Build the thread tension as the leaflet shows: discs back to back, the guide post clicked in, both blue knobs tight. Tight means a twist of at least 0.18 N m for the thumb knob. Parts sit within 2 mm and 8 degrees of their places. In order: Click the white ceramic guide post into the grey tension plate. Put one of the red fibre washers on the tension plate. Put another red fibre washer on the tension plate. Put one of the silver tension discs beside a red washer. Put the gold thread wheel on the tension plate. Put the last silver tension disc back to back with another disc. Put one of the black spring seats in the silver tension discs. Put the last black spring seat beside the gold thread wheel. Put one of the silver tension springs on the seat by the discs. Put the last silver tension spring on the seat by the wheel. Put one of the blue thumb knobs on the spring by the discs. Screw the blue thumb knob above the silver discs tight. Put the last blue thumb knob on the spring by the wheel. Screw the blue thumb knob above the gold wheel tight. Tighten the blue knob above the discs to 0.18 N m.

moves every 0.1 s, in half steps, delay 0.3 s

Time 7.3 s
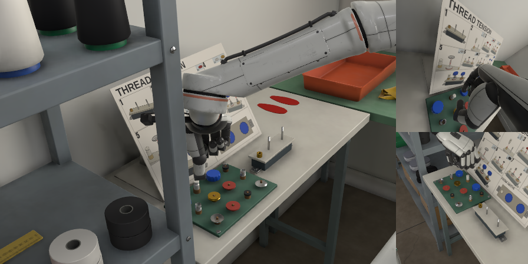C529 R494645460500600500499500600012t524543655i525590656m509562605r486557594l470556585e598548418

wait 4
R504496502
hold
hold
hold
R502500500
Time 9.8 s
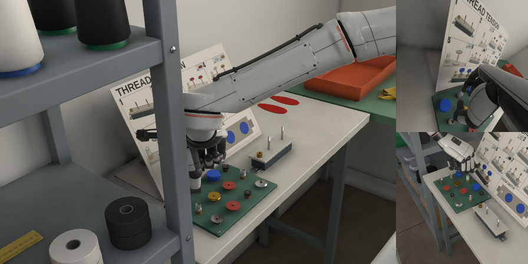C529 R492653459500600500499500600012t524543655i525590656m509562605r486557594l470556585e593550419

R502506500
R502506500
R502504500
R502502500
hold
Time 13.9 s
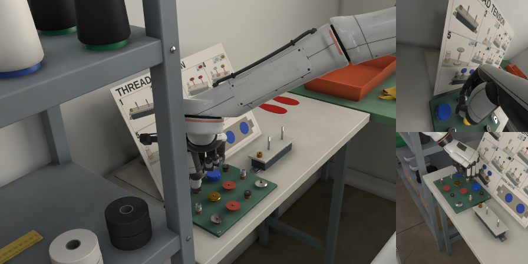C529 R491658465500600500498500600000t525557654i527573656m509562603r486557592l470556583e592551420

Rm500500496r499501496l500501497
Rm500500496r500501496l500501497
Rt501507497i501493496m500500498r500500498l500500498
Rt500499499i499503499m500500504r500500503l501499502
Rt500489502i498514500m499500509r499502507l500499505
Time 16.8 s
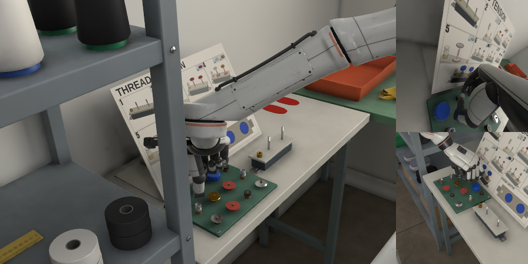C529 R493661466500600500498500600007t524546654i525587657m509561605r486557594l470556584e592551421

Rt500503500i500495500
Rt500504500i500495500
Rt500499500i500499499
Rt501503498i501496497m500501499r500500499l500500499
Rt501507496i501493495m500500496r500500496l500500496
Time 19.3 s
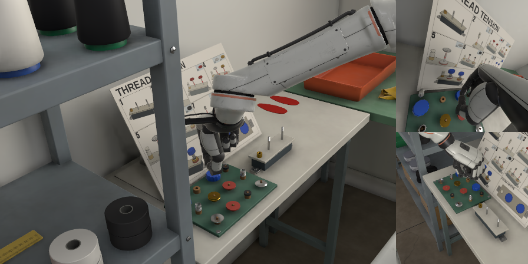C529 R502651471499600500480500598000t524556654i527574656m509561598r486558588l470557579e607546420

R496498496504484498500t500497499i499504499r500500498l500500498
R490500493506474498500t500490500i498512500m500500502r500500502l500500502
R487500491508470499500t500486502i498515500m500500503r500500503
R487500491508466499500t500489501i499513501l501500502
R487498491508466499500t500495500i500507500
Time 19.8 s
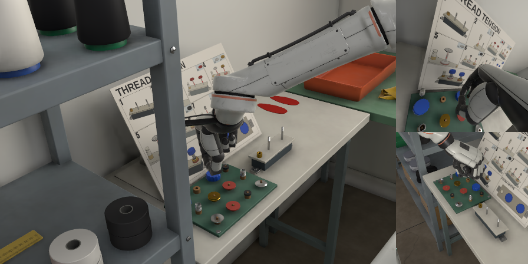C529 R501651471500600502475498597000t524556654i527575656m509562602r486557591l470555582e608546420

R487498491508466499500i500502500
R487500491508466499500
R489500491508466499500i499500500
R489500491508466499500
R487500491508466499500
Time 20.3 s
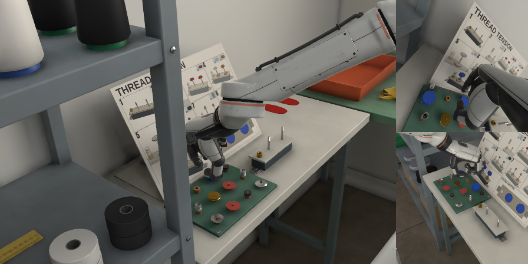C529 R497651469501600509449493586013t524542655i525591657m509562605r486557594l470555584e610545419

R489500491508466499500
R489500491508466499500
R488500493508466501500
R488500493506466500500
R489500491506466498500
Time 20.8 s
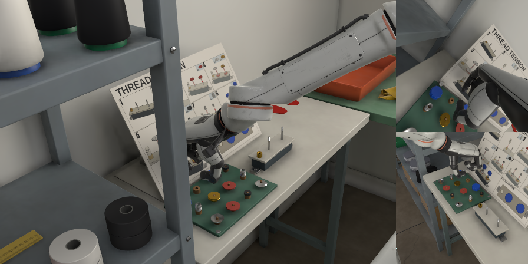C529 R493651467500598518424488564013t524542655i524591657m509562605r486557594l470555584e613545419

R489500491508466499500
R489502491508466499500
R490500493506468498500
R490500495506474498500
R492500495506476498500
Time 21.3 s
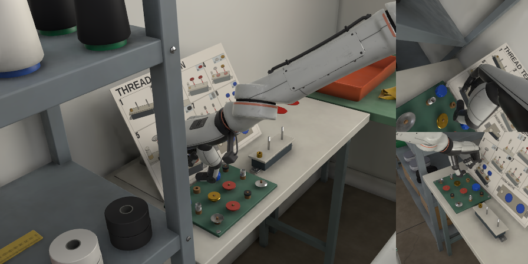C529 R489652465495597525407487535012t524542655i524591657m509562605r486557594l470555584e614545419

R494500496504478498500
R494500498502480500500
R494502498504482500500
R494502496504482498500
R494500494504480498500
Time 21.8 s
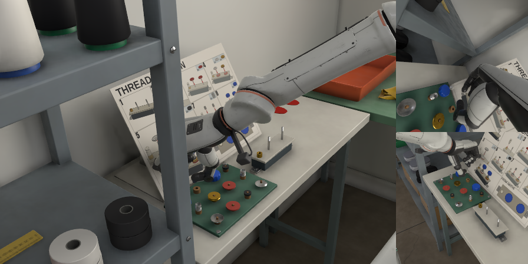C529 R486652463490595530401488507012t524542655i524591657m509562605r486557594l470555584e613545420

R494498494504478498500
R492498495504476498500
R490500495506474498500
R490502493508470499500
R489502491508466499500
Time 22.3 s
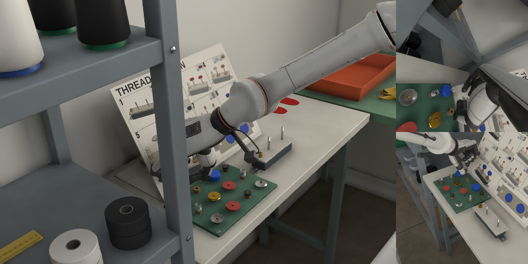C529 R483653462485594532402490486012t524542655i524591657m509562605r486557594l470555584e611545421

R486500493508464499500
R488502495506466496500
R490502495506466496500
R490504493508466497500
R490506495508466499500
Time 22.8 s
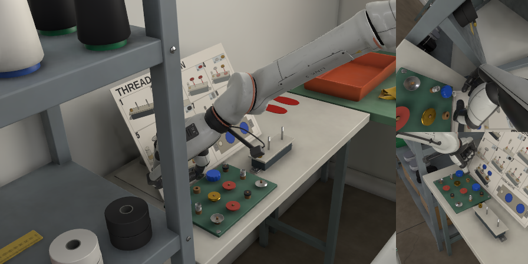C529 R479654461478591534410494457012t524542655i524591657m509562605r486557594l470555584e607546424

R490510495504476498500
R492514497500490498500
R496510498500498500500
R502504498
hold
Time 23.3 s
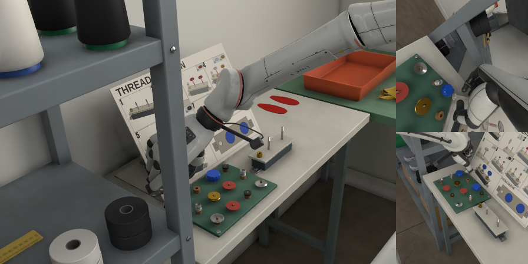C529 R476655459470590532426500432012t524542655i524591657m509562605r486557594l470555584e601548427

R502498500
hold
R502500500
R504504500
R506508502
R506510502
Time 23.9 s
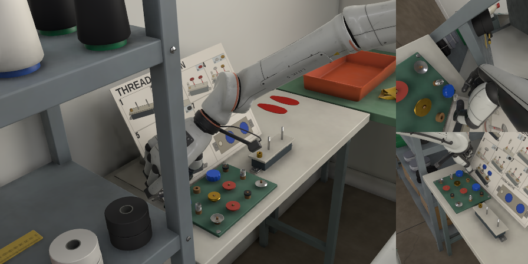C529 R475657458470590532427500432012t524542655i524591657m509562605r486557594l470555584e599549428

R504510500
R504510500
R502508500
R502508500
R502510500
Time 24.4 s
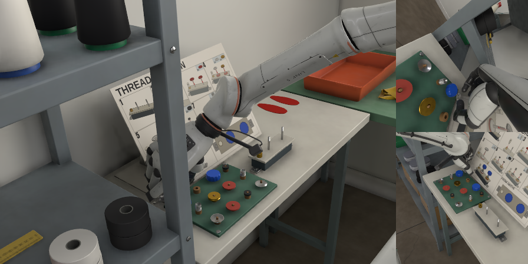C529 R475660459470590532427500432012t524542655i524591657m509562605r486557594l470555584e599549428

R502510500
R502508500
hold
R502498500
hold
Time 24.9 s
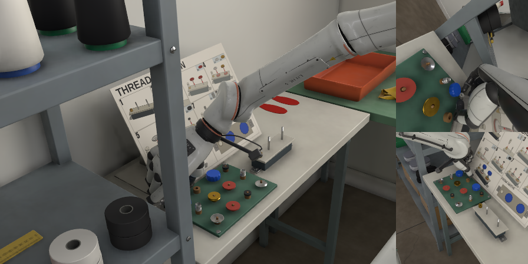C529 R475663459470590532427500432012t524542655i525591656m509562605r486557594l470555584e597550429

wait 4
Rt500505500i501495500
hold
R504498500
Rt500502500i500495500
R502498500t500502500i500495500
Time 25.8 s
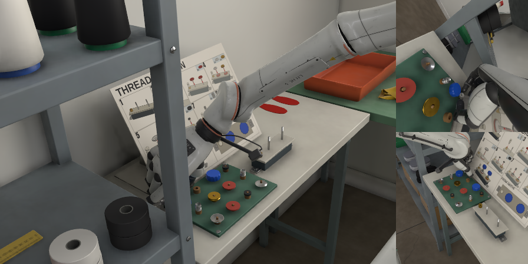C529 R475663459470590532427500432011t524543655i525590656m509562605r486557594l470555584e597550429

Rt500502500i500495500
Rt500503500i501495500
Rt500504500i501495500
Rt500500499i500499499
Rt500502498i500498498m500500499r500500498l500500499
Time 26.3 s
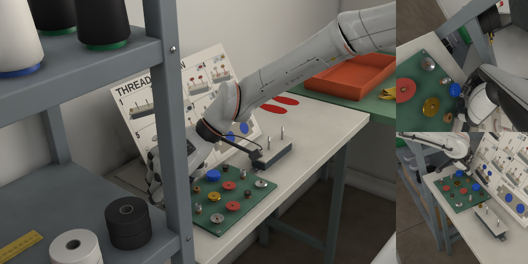C529 R475663459470590532427500432002t525548655i525583657m509561605r486557594l470555584e597550429

Rt500504497i500497497m500500495r500500496l501500496
Rt500502499i500498499r500500496
Ri500498500m500500495r500500496l501501496
Rm500500496r500501496l500501497
Rm500501497
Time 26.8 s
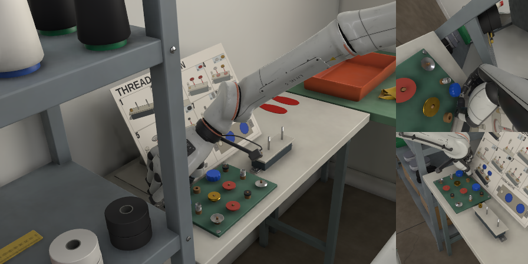C529 R475663459470590532427500432000t524550654i526581656m509562603r486557592l470555583e597550429

Rr500501498l500501499
hold
hold
R502496500
R502494500
R502490500
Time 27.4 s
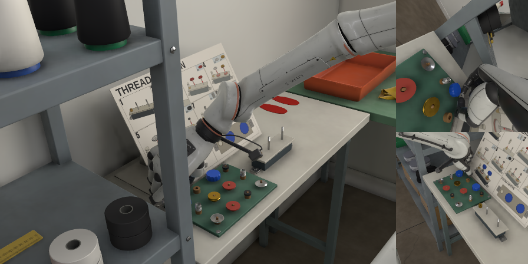C529 R475663459470590532427500432001t524549654i526581656m509562597r486558586l470557578e597550429

R502490500
R502490500
R502490500
R502490500
R502492500
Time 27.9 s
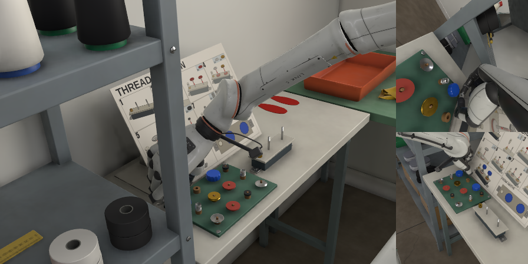C529 R475661459470590532427500432001t524549654i526581657m509563597r486558586l470557578e598549428

hold
hold
hold
R504492500500504500500
R508486501500510500500
R516484501502520500500
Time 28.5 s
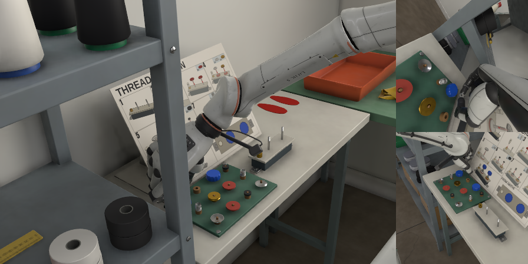C529 R475660459470590532427500432001t524549654i526581657m509563597r486558586l470557578e599549428

R526484504504526500500
R534484504504532500500
R536486506504532500500t501503499i500497498m500500499r499501498l500500499
R532490504504528500500m500500497r499501497l500500498
R526494504504524498500t501504499i501496498m500500496l500501497
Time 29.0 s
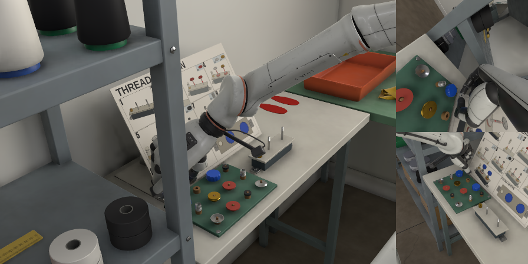C529 R479657459475590537418501442001t524549654i526581657m509563597r486558586l470557578e603547425

R524496504504522498500m500500496r500501497
R522496505502520500500m500501497r500501497l500501497
R522496505502518500500t501504499m500501497r500501497
R522498505502518498500r500502498l500501498
R520498505502518500500
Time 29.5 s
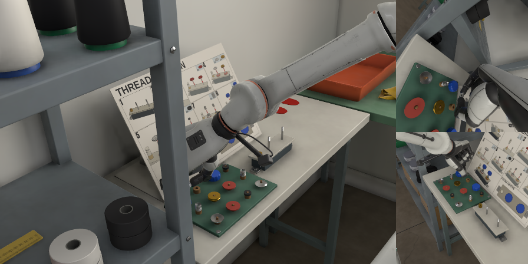C529 R487655461486589544406502465000t525550654i526580656m509563593r486559583l469558575e612545421

R522498503502520500500
R524496504504520498500
R524496508504522498500
R528496508504526500500
R534496508504532500500
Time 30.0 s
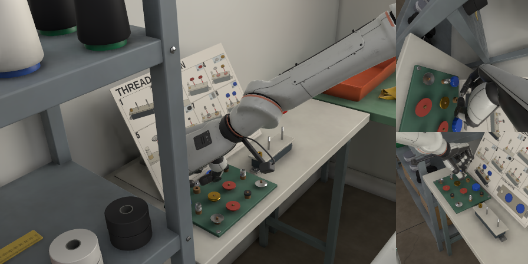C529 R492655462493588547402502480001t525550655i526581656m509564590r486561580l468559572e616545419

R538496508504536500500
R537498510504536498500
R537500510504536498500
R537500510506534498500
R537498510506534498500
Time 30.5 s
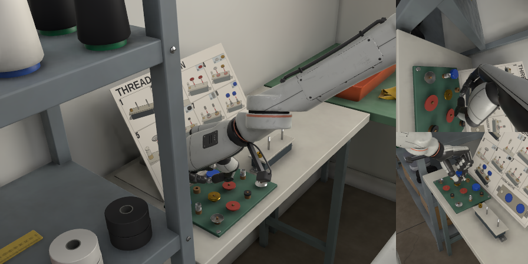C529 R501654464506587549400502509001t525550655i526581656m509564590r486561580l468559572e619544417

R537500510504536498500
R537502510504536498500
R537502510504536496500
R537502510504536496500
R537506510502536498500
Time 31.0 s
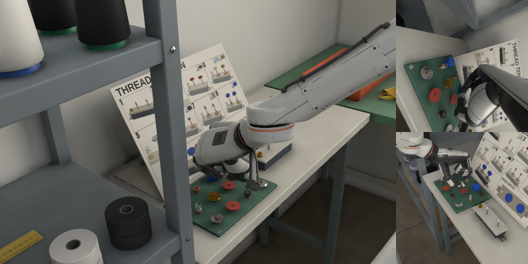C529 R511654467521585548407501538001t525550655i526581656m509564590r486561580l468559572e619544417

R537508510502532498500
R535510510502526496500
R524512506502516496500
R512514503
R506510500m500500499r500500499
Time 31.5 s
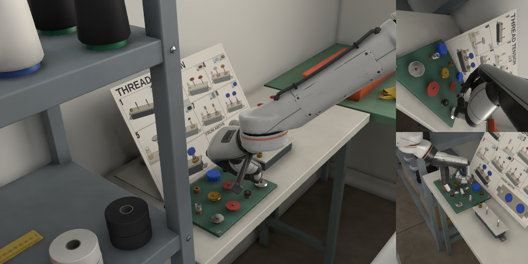C529 R521655469536584541425500566001t525550655i526581656m509564590r486561580l468559572e614545417

Rt500502499i500497499m500500501r500499500l501500501
R502500500i500498499m500499503r500499502l501499503
Rm500499505r500499504l501498504
Rm500499505r500499504
Rl501499502
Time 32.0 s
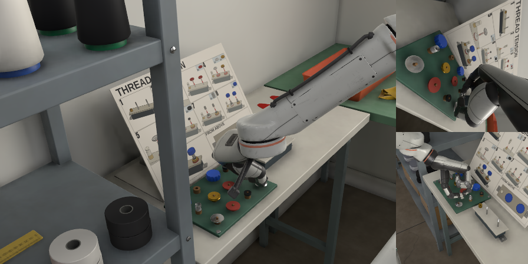C529 R526658470541583538431500573001t525550655i526581656m509564589r486561580l469559572e612545417

R502500500
R502504500500502500500
R502508498
R502510498
R502510498
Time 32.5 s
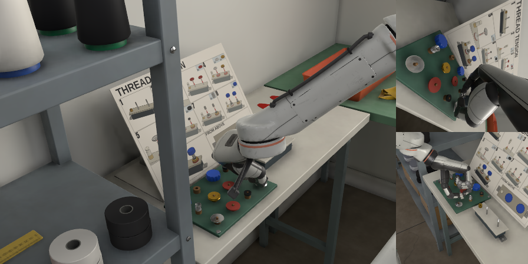C529 R526658470541583538431500573000t525550655i526581656m509562595r486559585l469557577e612545417

R500510496m500500501r500499501l501500501
R498508496
R496506496
R496506496
R498508498
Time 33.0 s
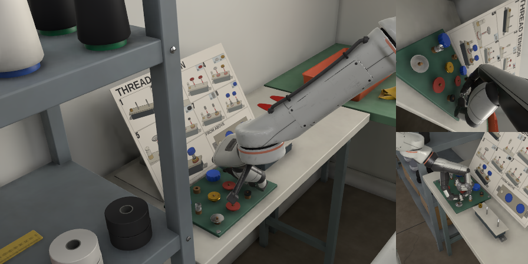C529 R526661470541583538432500573000t525550655i526581656m509562596r486559585l470557577e610545417

R500508500
R502504500
R502498500
hold
hold
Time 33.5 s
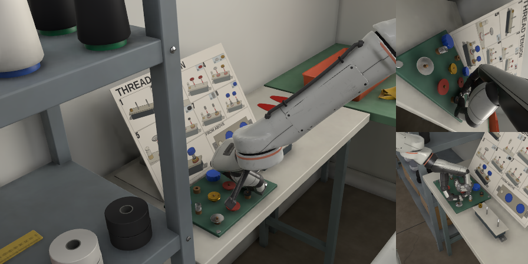C529 R525663469541583538432500573000t525550654i526581656m509562596r486558586l470557578e608546417

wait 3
Rt500501500i500498500
Rt500501500i500499500
R502498500t500499500i500501500
Rt500498500i500502500
Rt500497500i500503500
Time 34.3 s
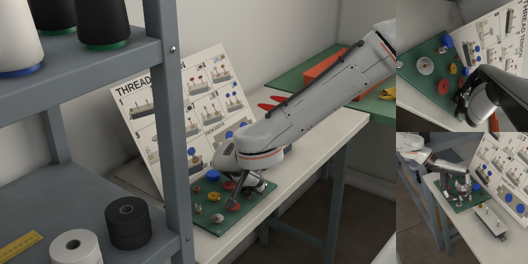C529 R525662469541583538432500573000t525550655i526581657m509562596r486558586l470557578e608546417

Rt500497500
Rt500494500i499507500m500500503r500499503l500499502
Rt500496500r500498504l500498503
Rm500500507r500499506l500499505
Rr500500503l500500502
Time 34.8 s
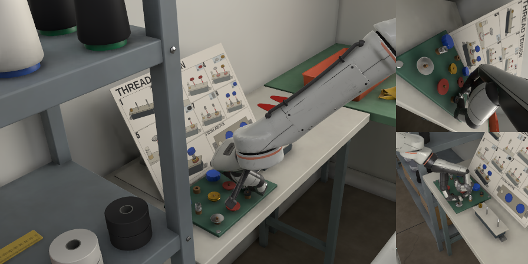C529 R525662469541583538432500573005t524546655i526584657m509562596r486558586l470557578e608546417

Rr500500503l501500503
Rm499500502r500500502
hold
Rl500500501
R502498500498500504500m500500501
R504498502491500509500
R506498504485500515500
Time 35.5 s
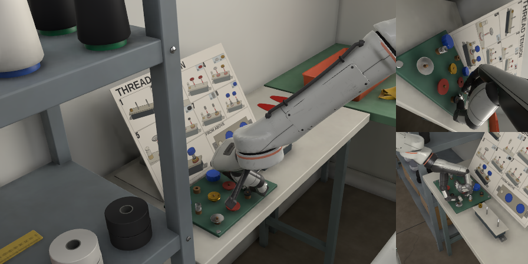C529 R525662469541583538432500573012t524543655i525590657m509562604r486557593l470555584e608546417

R506498504481500521500
R506496504478500525500
R508496505476500526500
R508498505474500528500
R506498504474500528500
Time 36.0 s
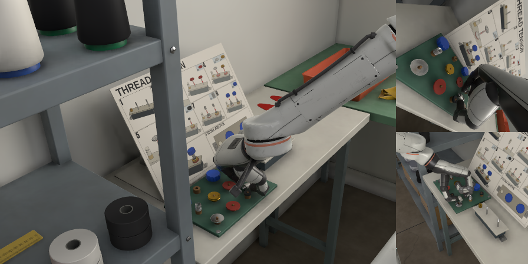C529 R525663469532590530432500573012t524543655i525590657m509561605r486557593l470555584e615545417

R506498502476500526500
R506500502478502525500
R504498502483502519500
R502498502491500509500
hold
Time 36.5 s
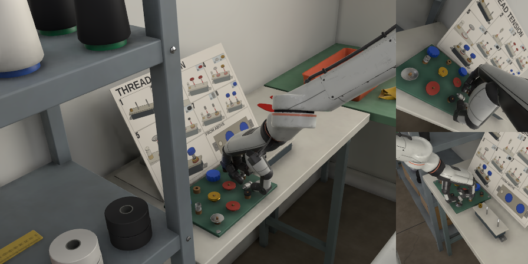C529 R524663468509599508431501573012t524543655i525590657m509561605r486557593l470555584e629544415

hold
hold
R498498500
R494500498
R494504498
R498508498
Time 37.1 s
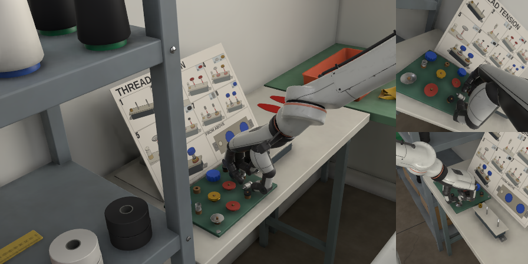C529 R524663468500600500432500573012t524543655i525590657m509561605r486557593l470555584e632544414

R500508500
R502498500
Ri499501501
hold
hold
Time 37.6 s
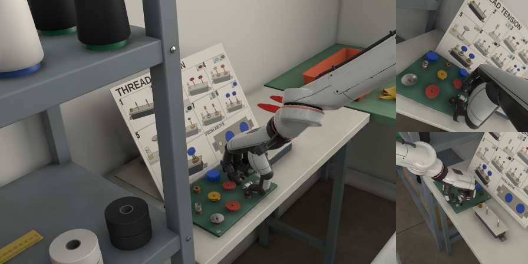C529 R523664468500600500432500573011t524543655i525590656m509561605r486557593l470555584e630544414

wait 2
Rt500504500i500496500
Rt500505500i501495500
Ri501495500
Rt500503500i501495500
Rt500502500i500495500
Rt500502500i500495500
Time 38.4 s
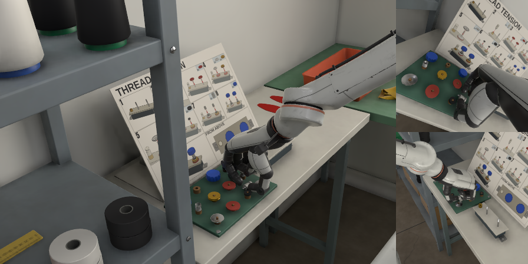C529 R523664468500600500432500573006t524547655i525587657m509561605r486557593l470555584e630544414

Rt500503500i500495500
Rt500504500i501495500
Rt500500499i500499499
Rt500502498i500497498m500500499r499500499l500500499
Rt501505497i501495497m500500495r500500496l501500496
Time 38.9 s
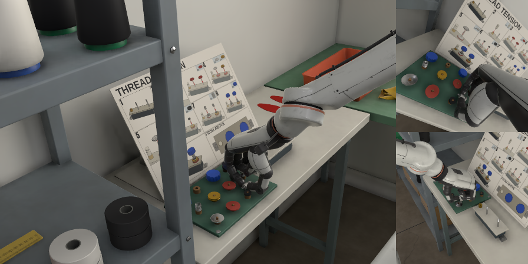C529 R523664468500600500432500573000t524550655i526581657m509561605r486557593l470555584e630544414

Rt501507497i501493497l501501496
Ri501494497m500500495r500500496l501501496
Rt501507498i501493497m500500496r500500496l501501496
Rm500500496r500500496
Rm500500496r500501496l500501497
